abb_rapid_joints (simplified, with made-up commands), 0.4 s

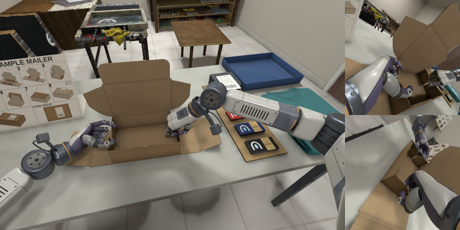R joints 60 48 -70 105 85 -57 -42, 511 -116 36, 18 -1 -98, 4 100 0, 0, tips 18 38 105, 19 54 107, 6 45 63, -10 43 56, -22 41 51. L joints 22 51 -42 103 120 -20 11, 531 112 73, -4 -97 -24, -100 4 1, 38, tips 22 -10 121, 18 -82 120, 6 -44 71, -10 -40 63, -21 -39 57. Torso joints 640. Base. Head -12 46. Camera 125 -17 553, 68 -14 -72, -21 -98 0
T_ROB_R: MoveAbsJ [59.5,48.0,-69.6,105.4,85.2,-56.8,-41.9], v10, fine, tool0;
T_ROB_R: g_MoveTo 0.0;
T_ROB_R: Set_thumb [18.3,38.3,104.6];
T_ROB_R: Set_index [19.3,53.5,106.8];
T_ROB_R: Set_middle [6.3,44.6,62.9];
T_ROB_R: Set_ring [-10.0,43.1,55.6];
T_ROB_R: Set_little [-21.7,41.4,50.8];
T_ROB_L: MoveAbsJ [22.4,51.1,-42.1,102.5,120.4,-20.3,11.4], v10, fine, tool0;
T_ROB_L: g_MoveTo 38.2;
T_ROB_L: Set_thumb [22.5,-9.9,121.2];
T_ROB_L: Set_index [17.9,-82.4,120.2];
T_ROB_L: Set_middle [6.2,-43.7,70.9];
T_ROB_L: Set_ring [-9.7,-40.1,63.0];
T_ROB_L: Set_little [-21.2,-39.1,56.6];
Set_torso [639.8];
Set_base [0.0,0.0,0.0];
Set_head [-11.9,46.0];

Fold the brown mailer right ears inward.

T_ROB_R: MoveAbsJ [59.4,47.7,-69.7,104.6,85.3,-56.8,-42.3], v20, fine, tool0;
T_ROB_R: g_MoveTo 1.5;
T_ROB_R: Set_thumb [18.4,35.1,105.1];
T_ROB_R: Set_index [18.3,58.1,106.7];
T_ROB_R: Set_middle [6.3,44.6,62.8];
T_ROB_R: Set_ring [-10.3,42.6,55.7];
T_ROB_R: Set_little [-21.1,40.9,51.4];
T_ROB_L: MoveAbsJ [21.9,50.5,-42.1,101.6,120.6,-20.8,10.7], v20, fine, tool0;
T_ROB_L: g_MoveTo 33.5;
T_ROB_L: Set_thumb [15.5,-13.4,120.9];
T_ROB_L: Set_index [15.7,-80.1,119.9];
T_ROB_L: Set_middle [6.2,-43.7,65.4];
T_ROB_L: Set_ring [-9.6,-41.1,57.8];
T_ROB_L: Set_little [-20.8,-39.8,53.0];
